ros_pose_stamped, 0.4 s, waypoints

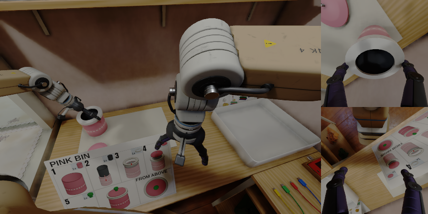R 282 32 303, 0 0 -100, 0 100 0, 126, tips 0 -74 146, 0 74 147. L 422 564 144, 34 -4 -94, 14 99 0, 126, tips 0 73 146, 0 -69 147. Base. Camera 94 31 679, 67 23 -70, 32 -95 0
right_pose: {position: {x: 0.2821, y: 0.0319, z: 0.3035}, orientation: {x: 0.000, y: -1.000, z: 0.001, w: 0.001}}
right_gripper: {position: 0.1261}
right_thumb: {thumb_x: 0.0000, thumb_y: -0.0744, thumb_z: 0.1461}
right_index: {index_x: 0.0000, index_y: 0.0736, index_z: 0.1467}
left_pose: {position: {x: 0.4220, y: 0.5644, z: 0.1442}, orientation: {x: 0.069, y: 0.982, z: -0.011, w: 0.173}}
left_gripper: {position: 0.1258}
left_thumb: {thumb_x: 0.0000, thumb_y: 0.0732, thumb_z: 0.1463}
left_index: {index_x: 0.0000, index_y: -0.0692, index_z: 0.1473}
base: {forward: 0.0000, left: 0.0000, turn_left: 0.000}

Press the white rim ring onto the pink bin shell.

right_pose: {position: {x: 0.2817, y: 0.0314, z: 0.3036}, orientation: {x: 0.000, y: -1.000, z: 0.001, w: 0.001}}
left_pose: {position: {x: 0.4223, y: 0.5642, z: 0.1382}, orientation: {x: 0.068, y: 0.982, z: -0.011, w: 0.174}}
left_gripper: {position: 0.1109}
left_thumb: {thumb_x: 0.0000, thumb_y: 0.0272, thumb_z: 0.1502}
left_index: {index_x: 0.0000, index_y: -0.0014, index_z: 0.1423}
base: {forward: -0.0002, left: -0.0001, turn_left: 0.000}
